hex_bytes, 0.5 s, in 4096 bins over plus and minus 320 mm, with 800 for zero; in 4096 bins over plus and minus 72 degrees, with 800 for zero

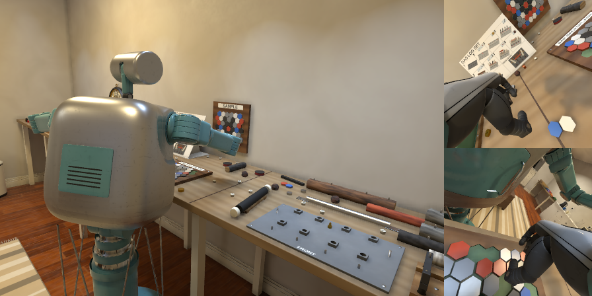R -306 383 1236, -4 100 -1, -96 -4 -27, 23, tips 16 20 107, 16 73 108, 6 43 74. L -535 331 1460, 3 100 4, -66 5 -75, 23, tips 16 -20 106, 16 -73 107, 7 -43 74. Base. Camera 446, 1 22 97, 100 -5 0

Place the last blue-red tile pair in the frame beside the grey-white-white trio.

88D4EB72E8037C9C34C3C800800800800800800800800800800800800800800800C20800800800800800800800800800800800800
